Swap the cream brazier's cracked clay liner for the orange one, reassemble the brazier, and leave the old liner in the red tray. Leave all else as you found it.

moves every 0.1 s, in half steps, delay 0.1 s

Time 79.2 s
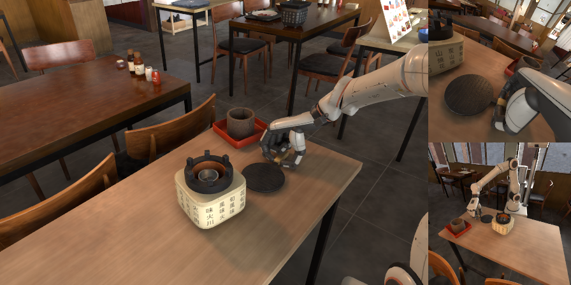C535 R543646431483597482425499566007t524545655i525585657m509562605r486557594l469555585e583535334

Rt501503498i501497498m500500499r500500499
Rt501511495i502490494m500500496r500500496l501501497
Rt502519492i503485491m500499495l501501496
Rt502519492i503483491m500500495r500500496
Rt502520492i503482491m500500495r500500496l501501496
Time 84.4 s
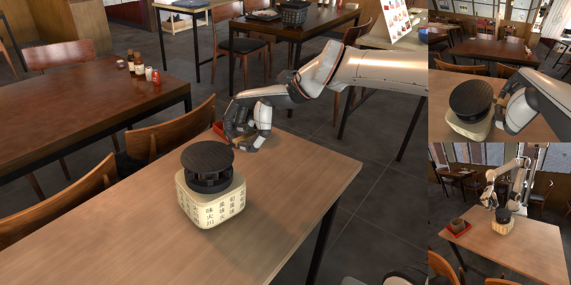C535 R508609402461589475442498582005t524547655i525583657m509564589r486560579l469559573e588534298

R501512502
R500510500502500499500
R501504498507500494500
R501498498509500487500
R499498498511500482500
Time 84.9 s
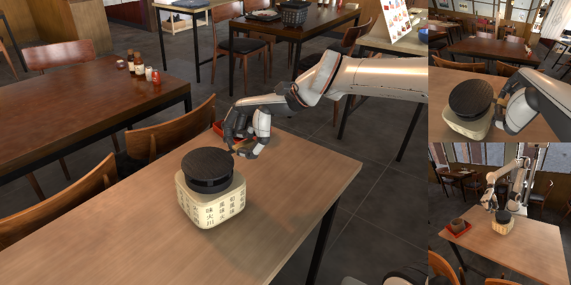C535 R509612402464591478442497582005t525547655i525583657m509564589r486560579l469559573e589534297

R498496499515500481500
R499496498512500484500
R500496500507500489500
R500498500505500494500
hold
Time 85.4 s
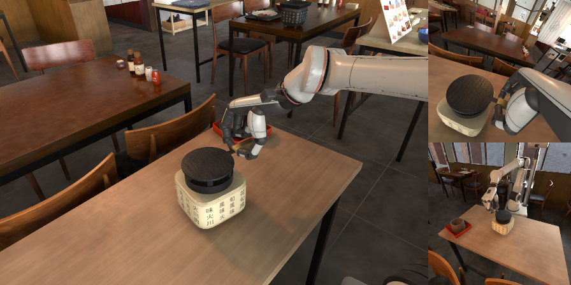C535 R509612402477596487442498582005t525547655i526583657m509564589r486560579l469559573e592535295

hold
R502502499501500498500t501514494i503485492r500501500
R502500499t500505498i501495498
Rt500499500i500501500r500500499
R500500500t500499500r500499500
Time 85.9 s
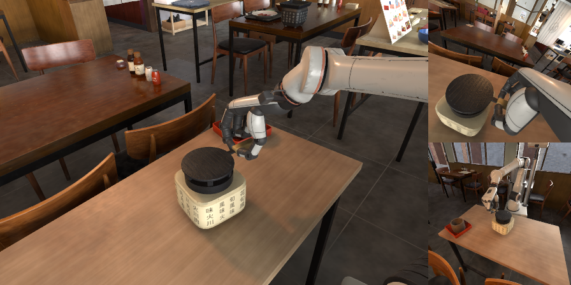C535 R509612402478597488442497582006t525547655i526584657m509564589r486561580l469559573e592535295

Rt500498500i500502500
Rt500498500i499502500
Rt500494501i499507500m500499503r500500502l500499502
Rt499491500i498510499m500499508r500497504l501497504
Rt499495499i499507499m500497510r500498508l501498507
Rm500499510r499499506l500499505
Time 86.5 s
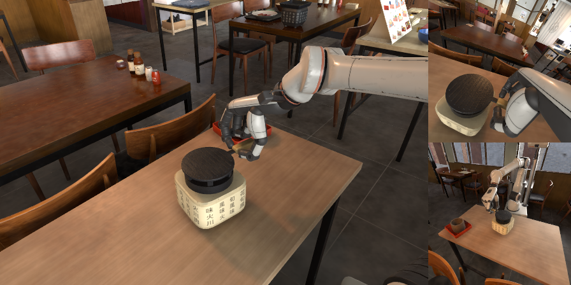C535 R509612402479597488442497582019t524538655i524594657m509562595r487558583l469557576e592535295

Rt500501500m499500508r499500504l500499503
Rr500500503l500500502
Rr500500503l501500502
Rm500500501r500500503l501500502
Rr500500503l501500502
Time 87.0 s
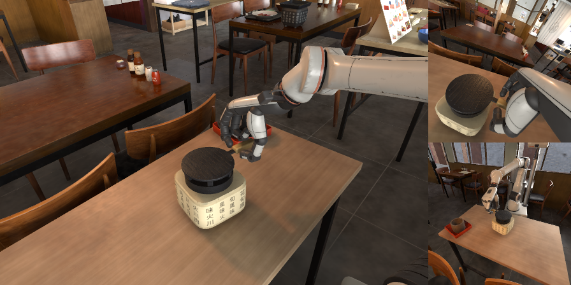C535 R509612402479597488442497582019t524538655i524595656m508562604r486557591l469556582e592535295

Rm500500501r500500503l500500503
hold
R500496500
R500480500l501500500
R502460499
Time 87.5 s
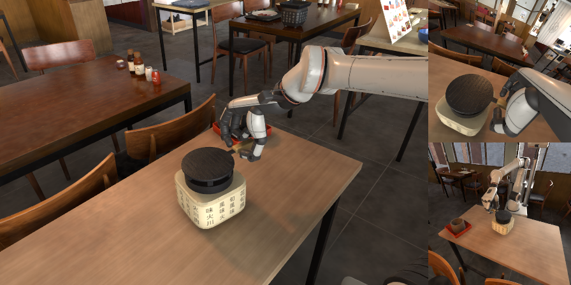C535 R509611402478597488442498582019t524538655i524595656m509561605r486557594l469556585e592535295

R510436505
R518420511
R533416521
R547424532
R545444531
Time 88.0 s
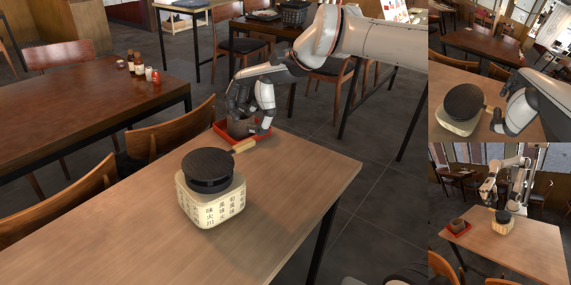C535 R517589408478597488442497582019t524538655i524595656m509561605r486557594l470556584e591535294

R537462525
R524480516
R511490509499500498500
R506494505
hold
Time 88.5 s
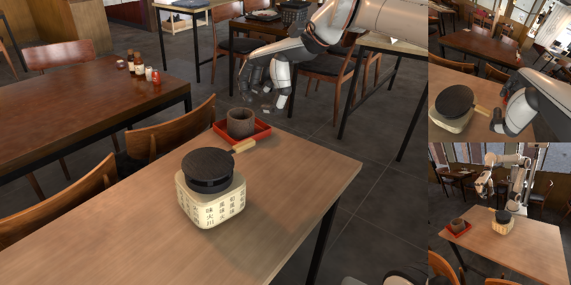C535 R521585411479597488442498582019t524538655i524595656m509561605r486557594l470556584e588534296

R502498501
hold
hold
hold
hold
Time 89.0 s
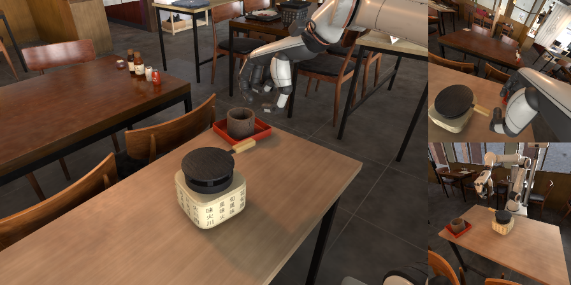C535 R522585411479597488442498582019t524538655i524595656m509561605r486557594l470556584e588534296

hold
hold
hold
hold
hold
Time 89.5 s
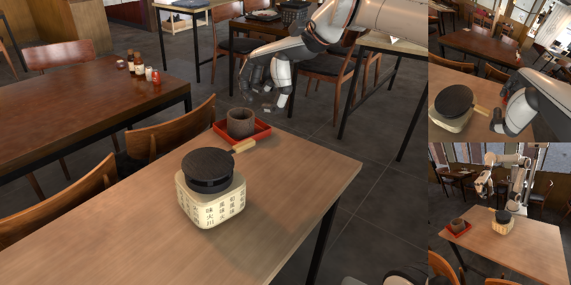C535 R522585411479597488442498582019t524538655i524595656m509561605r486557594l470556584e588534296

done
